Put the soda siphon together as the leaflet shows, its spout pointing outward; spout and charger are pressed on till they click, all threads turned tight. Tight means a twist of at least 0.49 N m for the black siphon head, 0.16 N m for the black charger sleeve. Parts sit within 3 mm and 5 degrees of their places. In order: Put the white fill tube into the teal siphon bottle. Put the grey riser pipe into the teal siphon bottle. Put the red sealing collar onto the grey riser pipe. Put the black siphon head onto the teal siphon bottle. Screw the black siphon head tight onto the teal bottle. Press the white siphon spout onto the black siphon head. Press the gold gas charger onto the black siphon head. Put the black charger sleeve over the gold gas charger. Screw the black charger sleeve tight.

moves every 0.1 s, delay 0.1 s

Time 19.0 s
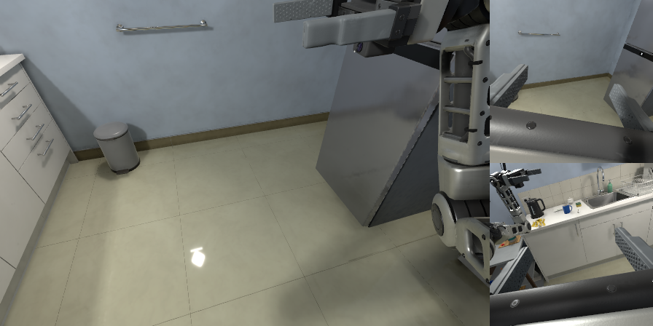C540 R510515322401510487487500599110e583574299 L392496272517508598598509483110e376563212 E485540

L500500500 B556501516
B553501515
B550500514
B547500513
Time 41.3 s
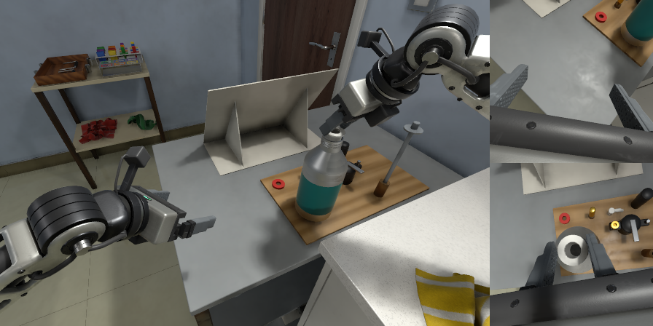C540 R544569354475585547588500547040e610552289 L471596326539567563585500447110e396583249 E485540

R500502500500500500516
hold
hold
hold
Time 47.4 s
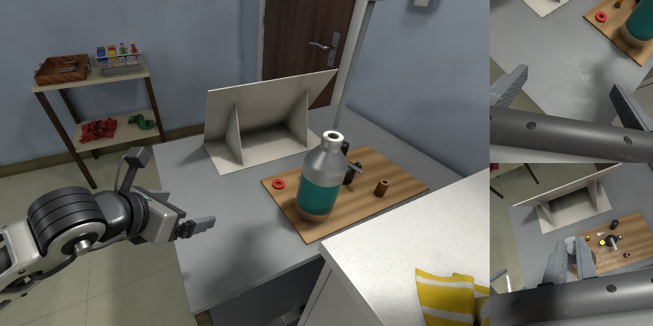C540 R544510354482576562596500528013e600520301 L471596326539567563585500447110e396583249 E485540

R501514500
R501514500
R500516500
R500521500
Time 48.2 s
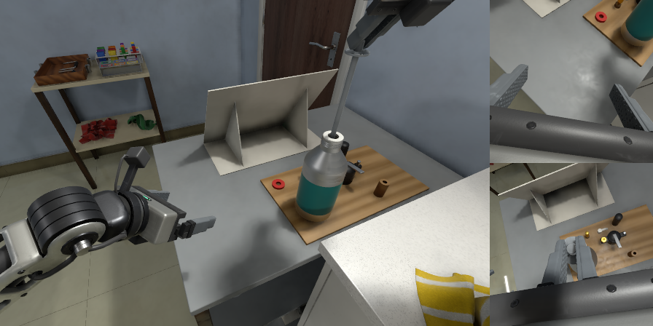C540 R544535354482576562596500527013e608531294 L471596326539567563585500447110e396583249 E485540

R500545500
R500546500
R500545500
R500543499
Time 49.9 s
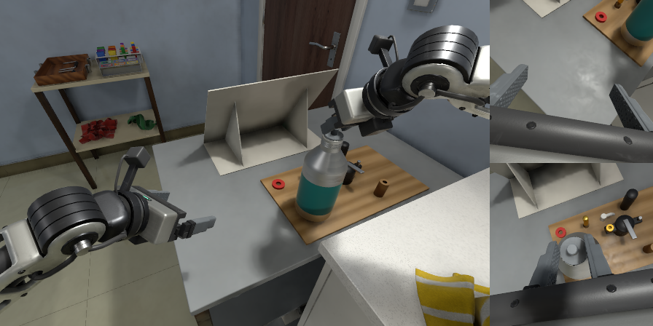C540 R544568354483577562596500527034e615540285 L471596326539567563585500447110e396583249 E485540

R500491501
R497484503500501500500e497494507
R485486510500505500500
R472493519500509500500
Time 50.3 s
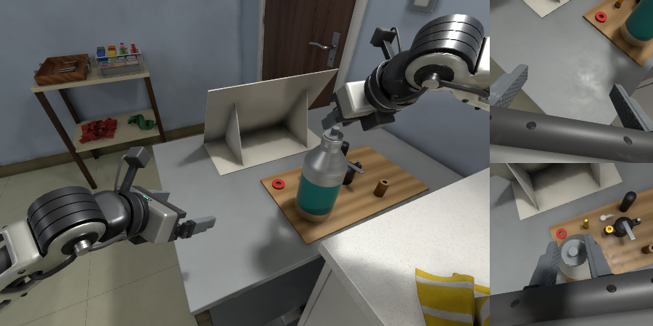C540 R543563355484576562597500526034e612538290 L471596326539567563585500447110e396583249 E485540

R466508525500513500500
R467519525500516500530
R471529522500518500500
R475536520501519500500
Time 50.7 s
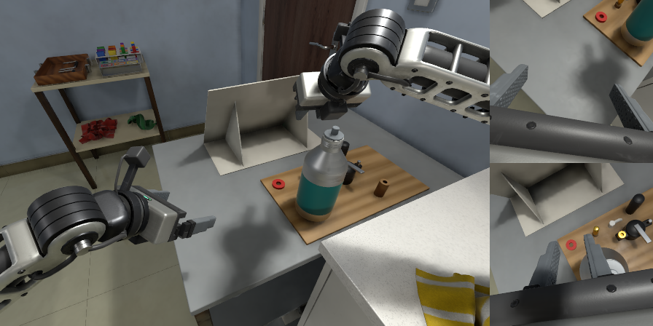C540 R529567365496577564600500506060e595542307 L471596326539567563585500447110e396583249 E485540

R479541517501519500500
R483543515501520500500
R487545513500520500500
R489547510500519500500
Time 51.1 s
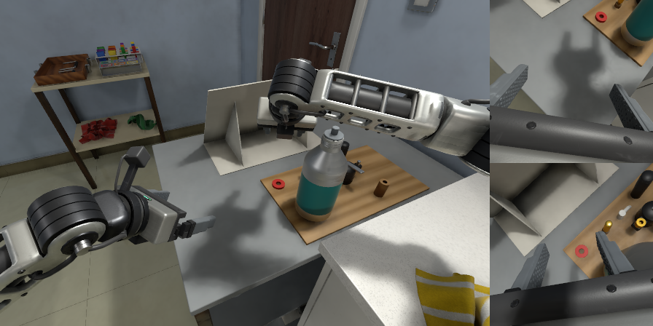C540 R520585373515576563597500477064e578551315 L471596326539567563585500447110e396583249 E485540

R494548508501518500500
R498549505501517500500
R504546501500515500500e483515499
R509541497500512500500e490507500
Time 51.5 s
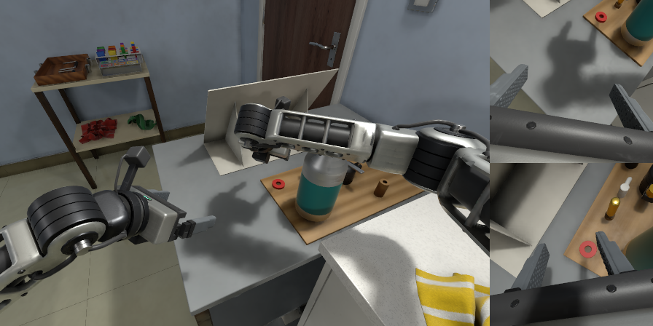C540 R518606375532576557588500452064e566560315 L471596326539567563585500447110e396583249 E485540

R512528495500509501500e499504499
R511517494500505501500
R507507497500502500500
R502502499
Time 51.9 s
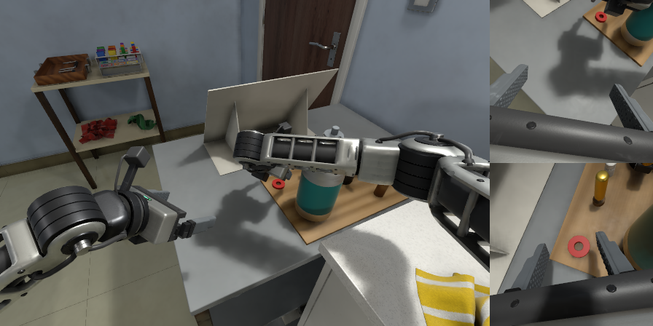C540 R523617374538576553581500442064e567561315 L471596326539567563585500447110e396583249 E485540

R500500500
hold
R500501500
R502507502
R504513504
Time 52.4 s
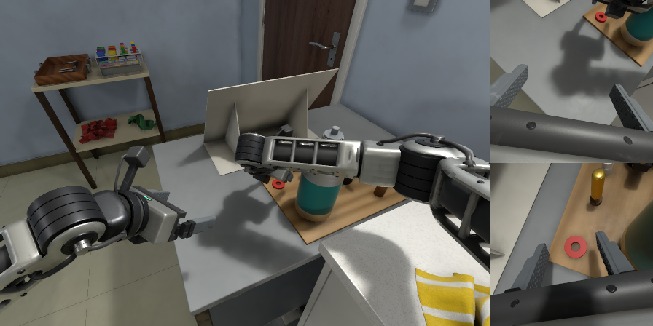C540 R523617374538576553581500442064e567562315 L471596326539567563585500447110e396583249 E485540

R504518505
R503519504
R502516502
R501511500
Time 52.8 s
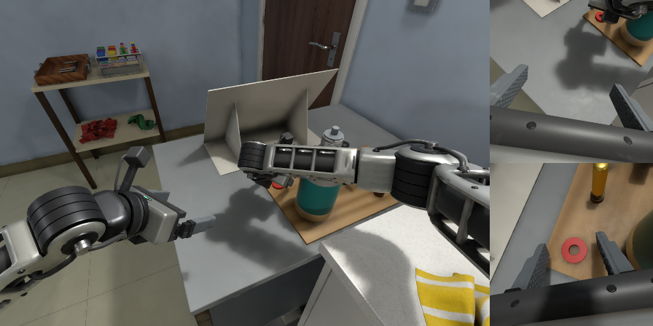C540 R525625376538576553581500442064e565565314 L471596326539567563585500447110e396583249 E485540

R500506499
hold
hold
R500500501500500500460
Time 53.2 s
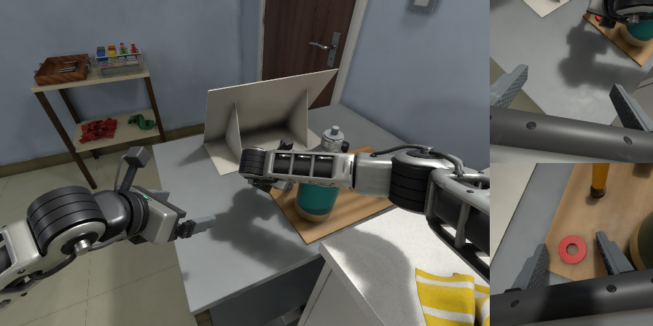C540 R525627375538576553581500442064e565565313 L471596326539567563585500447110e396583249 E485540

R500500501500500500460
R500499500500500500460
R500499500500500500490
R500498500500500500490
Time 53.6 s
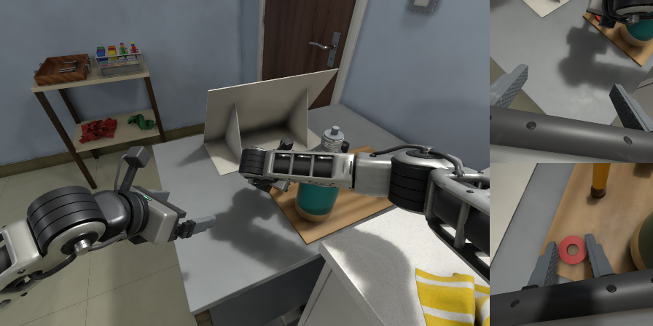C540 R525627375538576553581500442037e565565314 L471596326539567563585500447110e396583249 E485540

R497492501500499500490
R494482501500498500500
R489470501500495500500
R486461500500491500500
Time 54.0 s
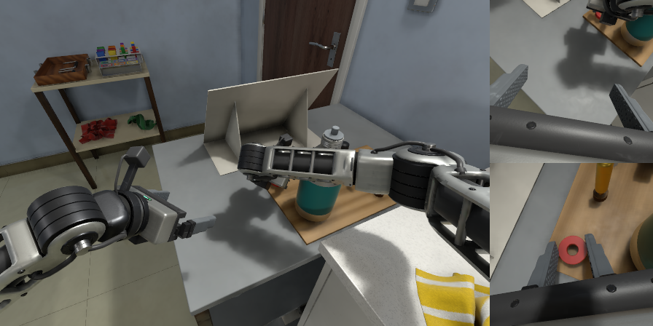C540 R523621376536576554583500444037e566562315 L471596326539567563585500447110e396583249 E485540

R488454497500489500500
R492451494500487500500
R497451491500485500500
R502451489500485500500
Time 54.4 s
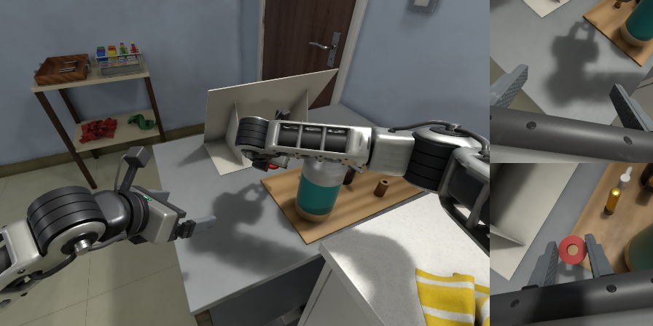C540 R518601374526576560592500460037e573553316 L471596326540567563585500447110e396583249 E485540

R505452488500484500500e528475495
R508453486500483500500e529476492
R511455483499483500500e532478488
R514457482499483500500e532480485
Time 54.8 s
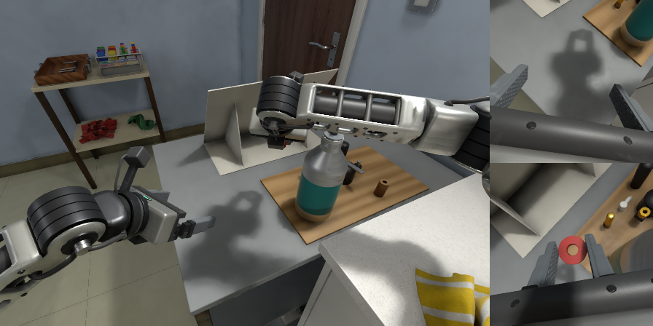C540 R522578367509576564599500487037e586544312 L471596326540567563585500447110e396583249 E485540

R518459480500484500500e535483480
R521461478500484500500e536485476
R526467476500485500500e537486471
R531475475499486500500
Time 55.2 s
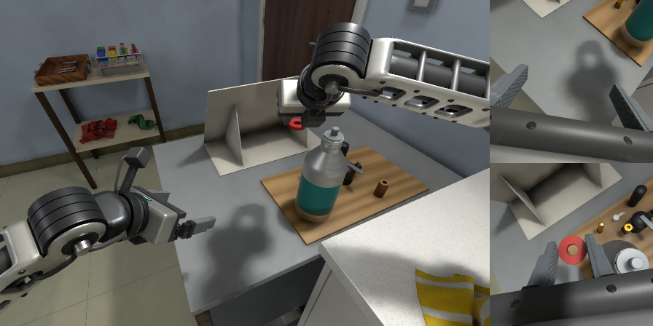C540 R529563359495576565600500508037e602537302 L471596326539567563585500447110e396584249 E485540

R533487475499488500500
R533498476500490500500
R526506483500493500500
R517507490500495500500
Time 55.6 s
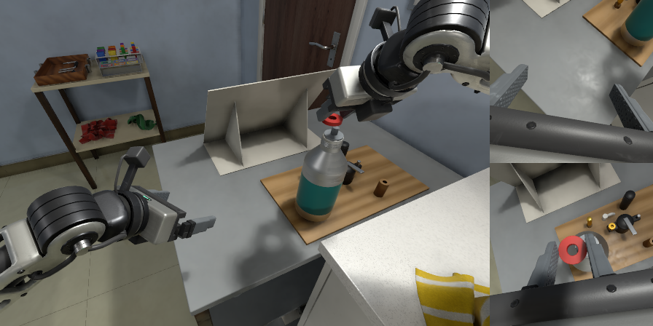C540 R543559348484576563597500525037e616536283 L471596326540567563585500447110e396583249 E485540

R507505496
R502502499
hold
hold
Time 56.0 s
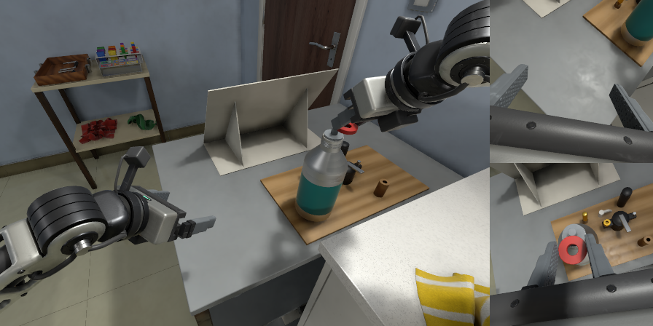C540 R546560347482576563596500528037e618536280 L471596326539567563585500447110e396583249 E485540

R499501507
R497503515
R496504517
R496504515
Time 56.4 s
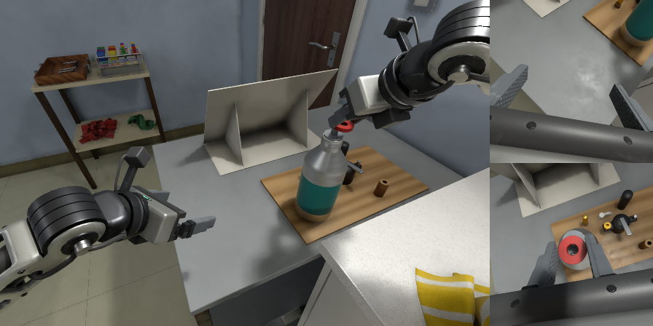C540 R545561351482576563596500528037e616536283 L471596326539567563585500447110e396583249 E485540

R498505509
R499507504500500500500
R500507501
R500508500
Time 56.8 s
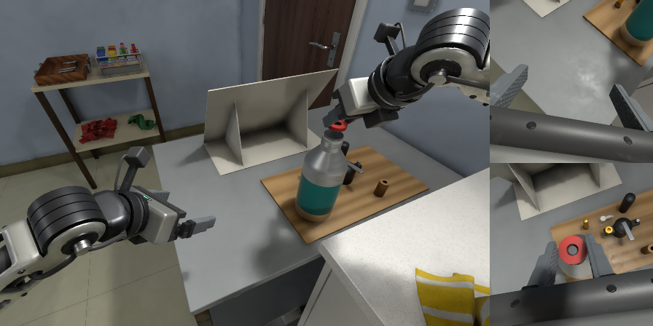C540 R544564354482576562596500528037e615537285 L471596326539567563585500447110e396583249 E485540

R500509500
R499509500
hold
R500502500
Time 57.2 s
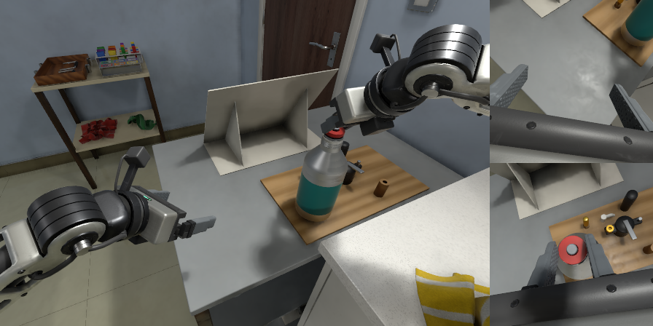C540 R544567354482576562596500528037e616538284 L471596326539567563585500447110e396583249 E485540

hold
hold
R500500500500500500518
hold
hold
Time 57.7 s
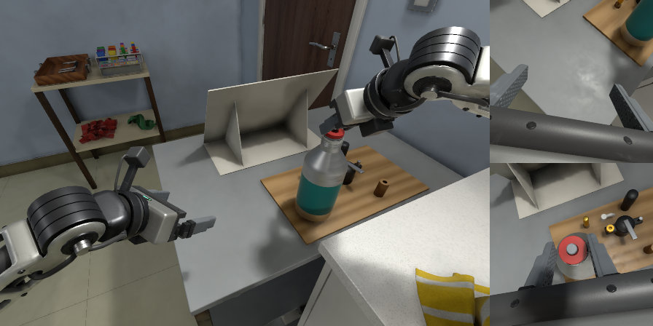C540 R544567354482576562596500528055e616538284 L471596326539567563585500447110e396583249 E485540

hold
R500498500
R501489501499501500500
R503481503499503500500
R511481510496512499500
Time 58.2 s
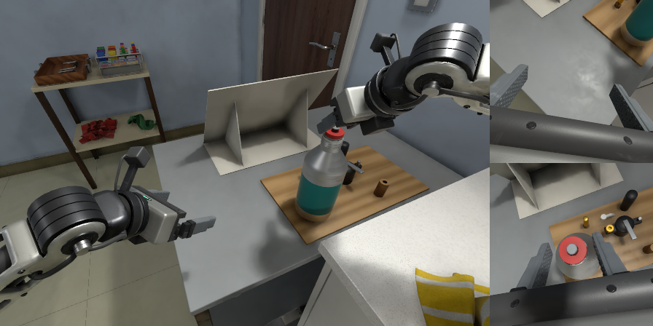C540 R544564354483577562596500527055e615537286 L471596326539567563585500447110e396583249 E485540

R520487517493523499500
R526504523489533500500e482497526
R529520524487540501530e479499527
R529531522486544503500
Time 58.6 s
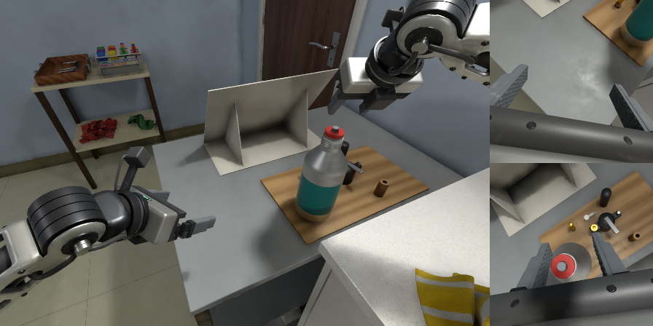C540 R553563362505584554599501489056e607537296 L471596326539567563585500447110e396584249 E485540

R526535519486547506500
R523537516487549508500
R520537515489549510500
R517538514491549512500
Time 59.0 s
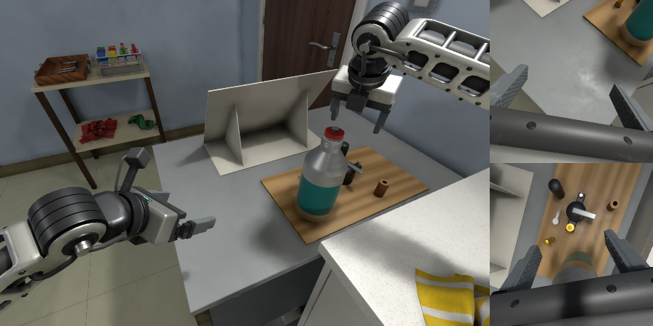C540 R564578370524594524568501427085e597541305 L471596326539567563585500447110e396584249 E485540

R515539515493548514500
R514539515496545514500
R512537515499541513500
R510534513501534511500
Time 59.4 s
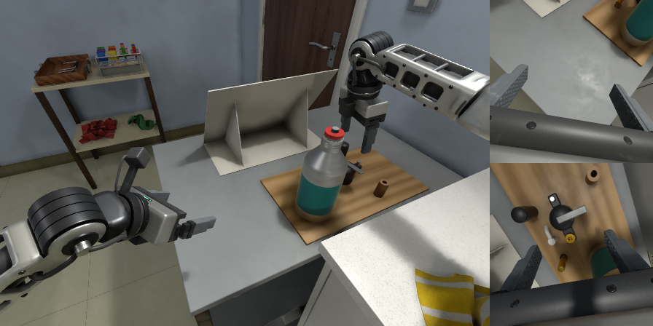C540 R571594376512599500505500400085e590547310 L471596326539567563585500447110e396584249 E485540

R509530511502526508500
R506523509502518506500
R504516506501512504500
R502508503501506502500
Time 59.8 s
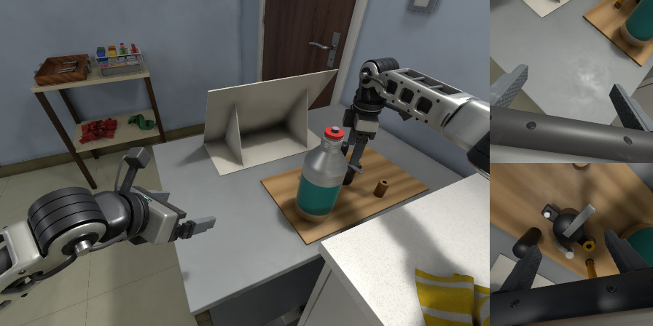C540 R574606381501600499469500405085e587551310 L471596326539567563585500447110e396584249 E485540

hold
hold
R500500500
R500502500
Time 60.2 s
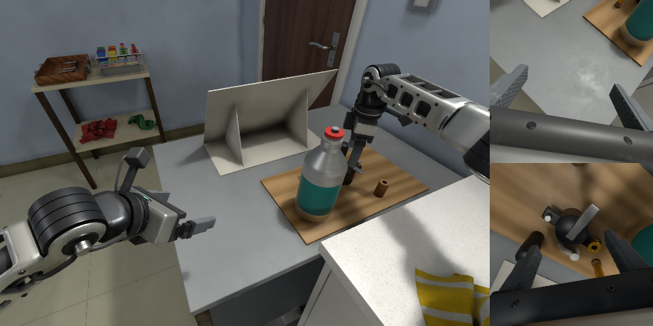C540 R574607381500600500466500406085e587551310 L471596326539567563585500447110e396584249 E485540

R500508500
R500516500
R500522499
R501525499
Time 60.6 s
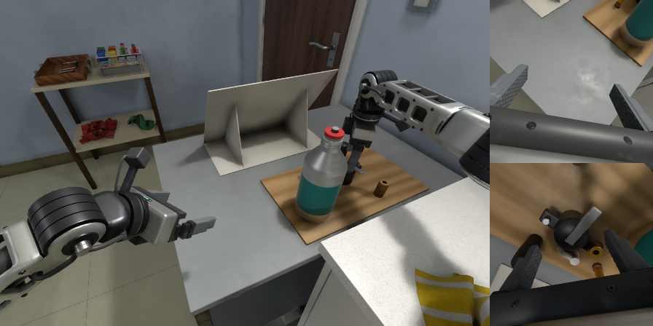C540 R574613381500600500466500406085e586553310 L471596326539567563585500447110e396584249 E485540

R501525500
R500523500
R499518500
R500511500
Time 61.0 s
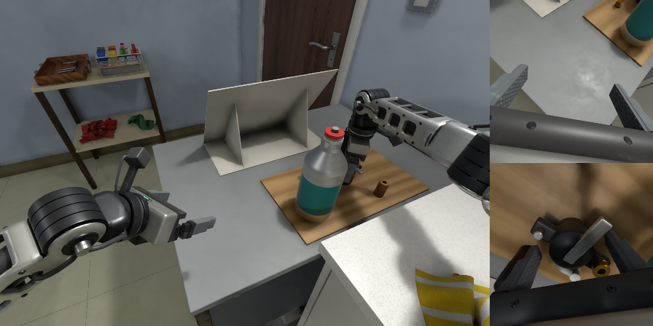C540 R574623381500600500466500406085e584557310 L471596326539567563585500447110e396584249 E485540

R500506500
R500502500500499500460
R500500500500499500460
R500499500500500500460
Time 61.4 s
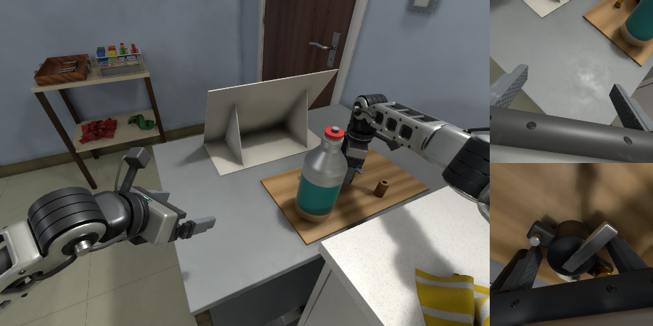C540 R574624381500600500467500406053e583558310 L471596326539567563585500447110e396584249 E485540

R500500500500501500460
R500498500500500500490
R500492500500497500490
R500485500500492500490
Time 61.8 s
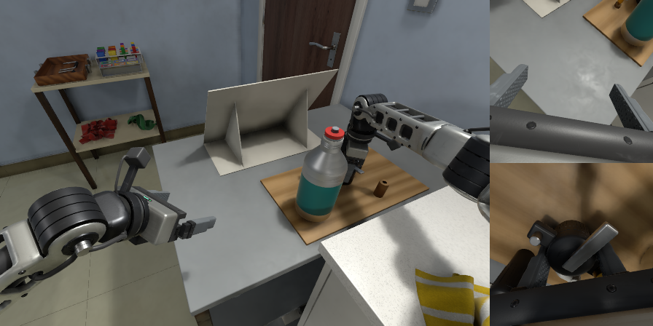C540 R574623381500600500468500405054e584557310 L471596326539567563585500447110e396584249 E485540

R499481499500485500500
R498479499500477500500
R498475499500468500500
R497472498500461500500
